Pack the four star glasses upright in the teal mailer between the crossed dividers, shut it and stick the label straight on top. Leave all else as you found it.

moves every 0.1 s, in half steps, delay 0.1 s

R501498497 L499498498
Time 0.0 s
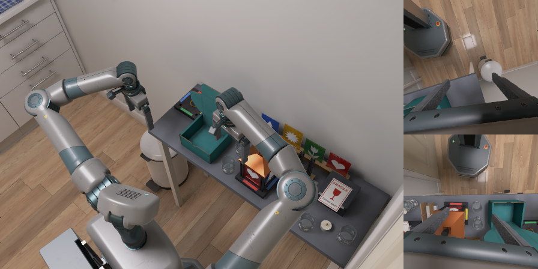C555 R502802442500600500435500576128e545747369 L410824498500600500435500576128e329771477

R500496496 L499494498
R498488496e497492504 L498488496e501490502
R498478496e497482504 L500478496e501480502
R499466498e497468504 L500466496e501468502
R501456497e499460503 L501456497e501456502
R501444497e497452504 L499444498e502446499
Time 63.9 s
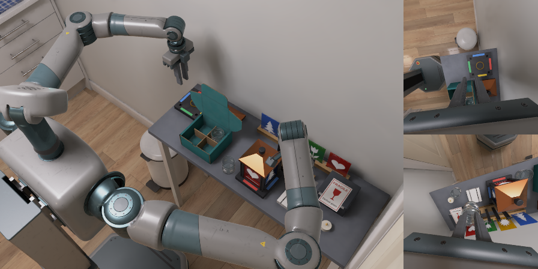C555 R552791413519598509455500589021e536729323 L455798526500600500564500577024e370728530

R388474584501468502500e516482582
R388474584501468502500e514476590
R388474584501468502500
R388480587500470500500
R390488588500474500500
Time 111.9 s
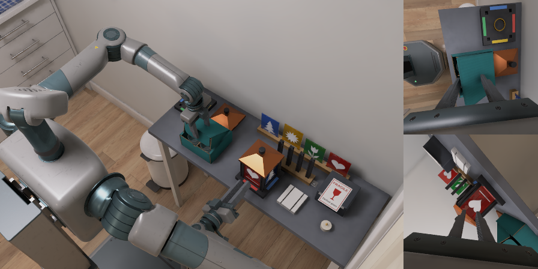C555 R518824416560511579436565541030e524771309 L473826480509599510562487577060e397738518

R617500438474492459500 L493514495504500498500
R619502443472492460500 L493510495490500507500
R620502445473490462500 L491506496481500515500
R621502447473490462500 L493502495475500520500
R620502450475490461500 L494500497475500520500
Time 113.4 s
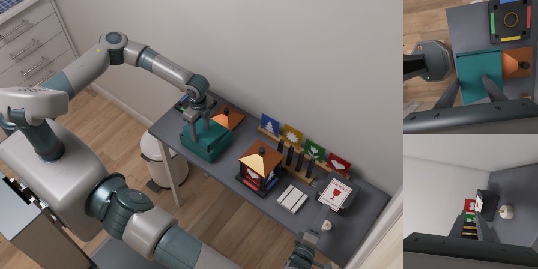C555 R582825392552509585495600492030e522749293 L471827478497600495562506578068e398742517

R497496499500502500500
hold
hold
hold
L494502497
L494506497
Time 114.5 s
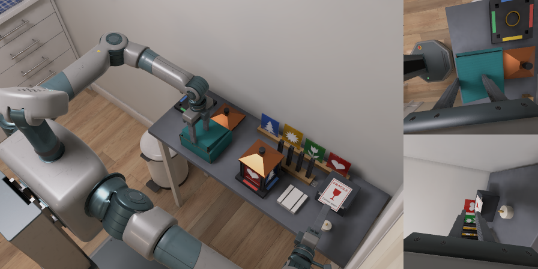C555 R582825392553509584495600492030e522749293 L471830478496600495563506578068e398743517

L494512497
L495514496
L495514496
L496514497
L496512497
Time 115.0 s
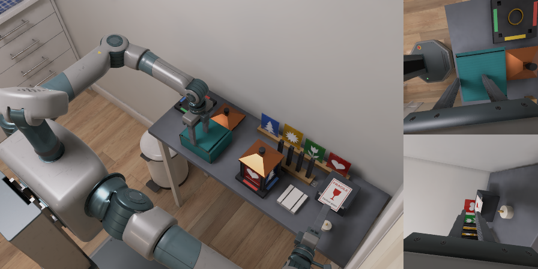C555 R582825392553509584495600492030e522749293 L470833477496600495563506578068e398745516

L496514497
L496514497
L496514497e506508494
L497498499500500500500e504500498
L497498499498500501500e504502498
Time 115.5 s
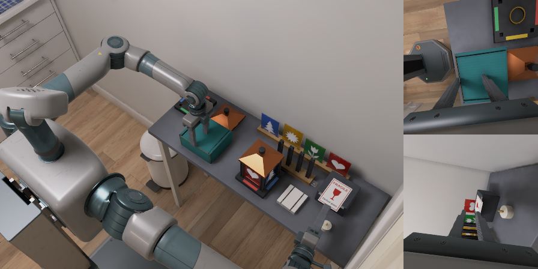C555 R582825392553509584495600492030e522749293 L470834477497600496563505578068e398746516

Le505504497
hold
hold
hold
R500518504500500500496 L496482497
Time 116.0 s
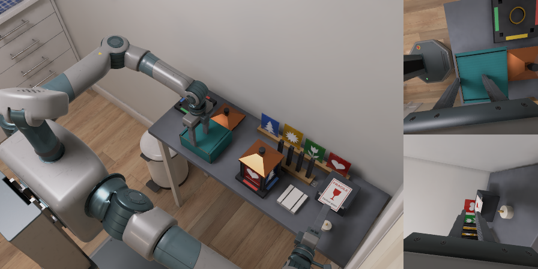C555 R582825392553509584495600492030e522749293 L470834477496600495562506578067e398746516

R503536510500500500492 L497464499
R505548518 L513438516504502498500
R508542523 L528424535504502495472
R513528529 L544420558506500494500
R518512534501500497500 L551430566504500495500
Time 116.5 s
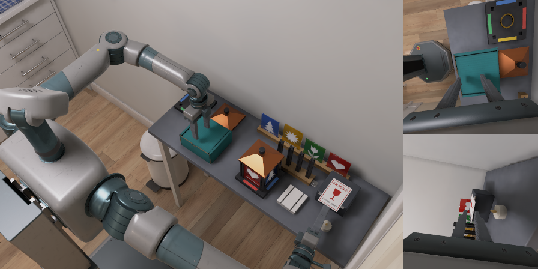C555 R584833396553509585495600492022e524756299 L474823482498600497563503577040e398739517

R519504535 L547450563
R519500531 L538470550502500499500
R512500523 L523484531
hold
L499496503
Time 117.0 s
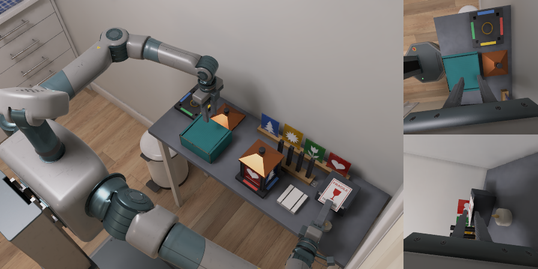C555 R588835402552508585496600493022e525759303 L482816492499600498563502578040e401736515

hold
hold
R497498499500500500478
hold
hold
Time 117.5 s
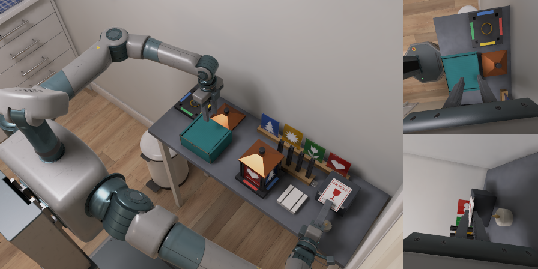C555 R588834402553508585496600493000e525759303 L482816492499600499563502578040e401736515

R497498499
hold
hold
R492486493 L497498499500500500460
R486474487
R481460481
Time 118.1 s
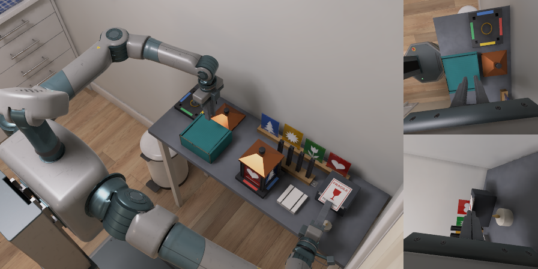C555 R587833401553508585496600493000e525758302 L482816492499600499563502578000e401736515

R479450477
R474442477
R469432480500502500500
R458420502500510500500
R445410529500520500500
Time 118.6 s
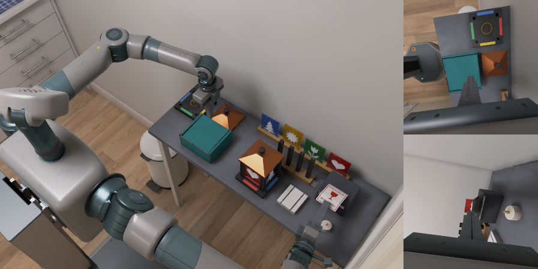C555 R582821397554509583495600493000e522749293 L482816492499600499563502578000e401736515

R436406554500528500500
R429408567500530500500
R427418575500524500500
R424428583500516500500e524518546
R424436592
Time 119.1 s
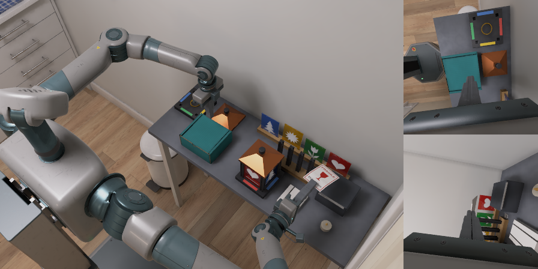C555 R568803411569509572494600494000e523747294 L482816492499600499563502578000e401736515

R421442599499504498500
R417450603
R412458603500498500500
R408466603502492499500
R402478602502486499500e526546595
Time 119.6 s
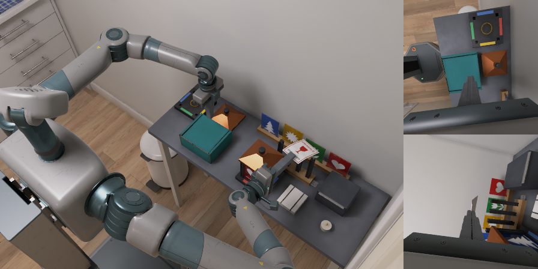C555 R551793433569509572494600493000e529755310 L482816492499600499563502578000e401736515

R398486602502482499500e522544597
R394494599502480499500e518542602
R389504593500482500500e511550603
R385516586500484500500
R380526577500484500500
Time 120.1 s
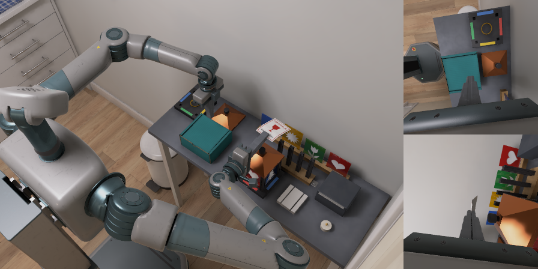C555 R529793454560509580495600493000e533766331 L482816492499600499563502578000e401736515

R379532571500486500500e487570604
R377540563500486500500e477572603
R377546559500488500500e472574601
R379556549e460582596
R382562542e448588593
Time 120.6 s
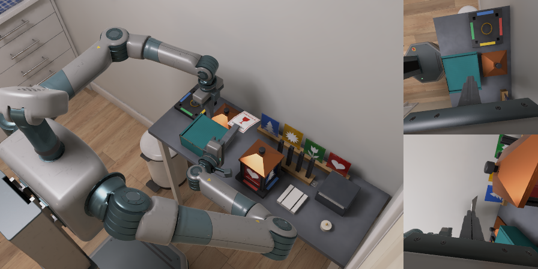C555 R503802468552509585495600493000e528782353 L482816492499600499563502578000e401736515

R383566535e438592587
R383570531e430590582
R383570528e427586575
R390568527e425578567
R406558523
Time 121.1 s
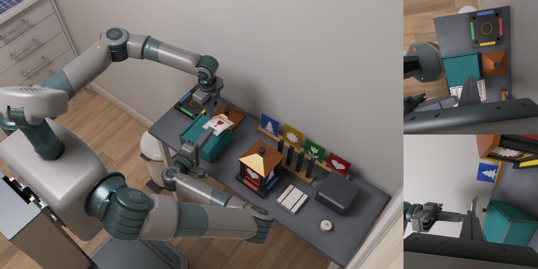C555 R479817475552508585496600493000e513801370 L482816492499600499563502578000e401736515

R426544519
R454526511
hold
R493502499
hold
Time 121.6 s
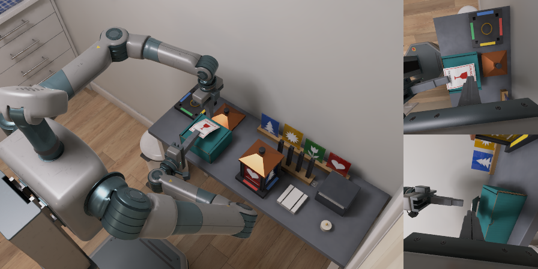C555 R469823478552508585496600493000e505808376 L482816492499600499563502578000e401736515

hold
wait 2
R499498498
hold
hold
R501510497 L498508501502500499500
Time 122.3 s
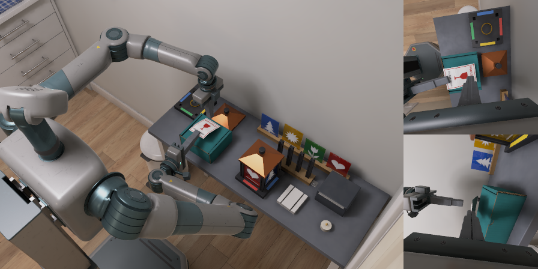C555 R470823477552509585496600493000e506808375 L482816492499600499563502578000e401736515

R503522496500498500500 L501522502503500496500
R502534495 L501542502
R498536496 L501556502
R495532496e493508499 L498564501e507536492
R494524497 L497564499
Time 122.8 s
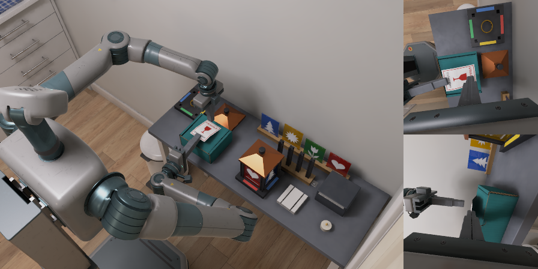C555 R470829477551509586496600493000e505810373 L483825492500600500563500578000e402741514

L497554499
L496542497
L497528499502500499500
L497520499
hold
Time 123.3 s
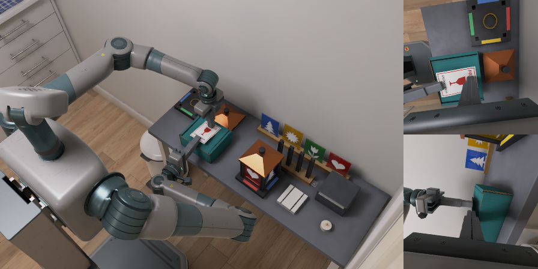C555 R470831477551509586495600493000e504810373 L482834492500600500563500578000e402746513

hold
R499496498500500500510
R499492498499500498509
hold
R496494497
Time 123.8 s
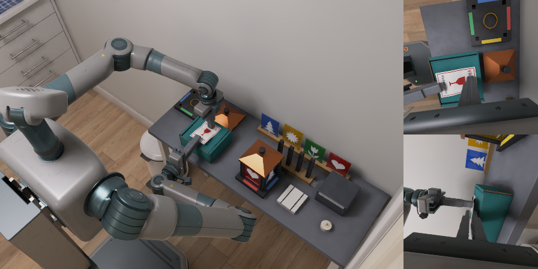C555 R470830477551509586496600492008e505810373 L482834492501600500563499578000e402746513

R487498484
R479496468
R482490444
R494480424e514498454
R508472405e529486435 L498490501
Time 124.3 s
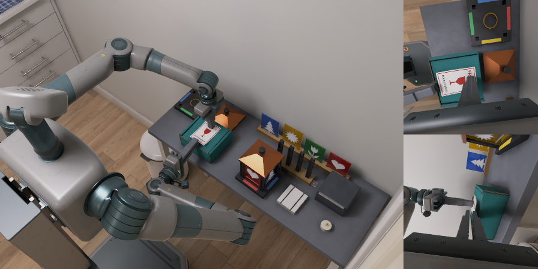C555 R467829469551509586496600492008e505811369 L482834492500600500563499578000e402746513

R520466397e535478425 L496478497500500500527
R520468406e531478427 L484470483
R517474425502502499540e524482442 L470470464
R508484455502502499540 L456484447498500501500
R503492480502502499540 L451498442496500502500
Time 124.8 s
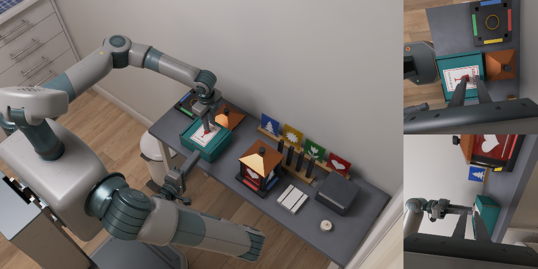C555 R471823451551509585496600492048e510807355 L479830488501600500563499578027e400743515

L460516455
R498498501500500500500 L474526473
L488528486
L494522494
L498512496
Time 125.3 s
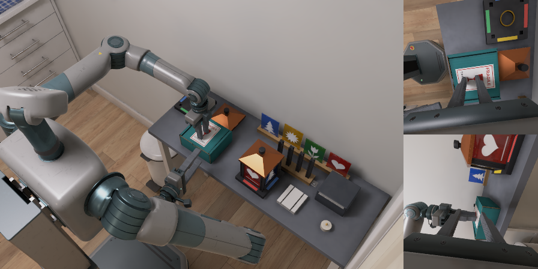C555 R471823450551509585496600492060e511807354 L474835482500600499563501578027e398747516

L497506499502500499500
L497504499508500494500
L497504499514500488500e497488504
L497504499512500489500
hold
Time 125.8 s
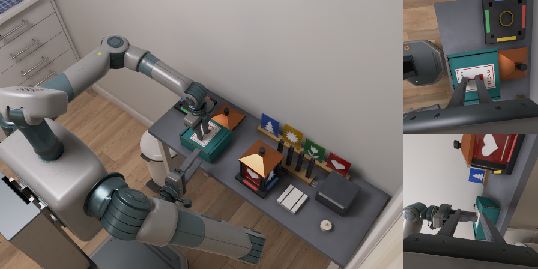C555 R471823450551509585496600492060e511807354 L474835482505600505563493578027e398745516

hold
hold
L497474499
L494442501500502500540
L479406507502500499540
